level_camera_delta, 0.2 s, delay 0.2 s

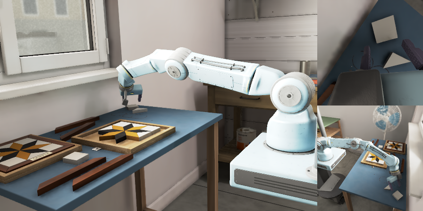R -178 310 1547, -16 80 58, 96 0 27, 66. Camera 1146, -1 22 98, 100 4 0

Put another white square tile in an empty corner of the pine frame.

R504512523501490500500
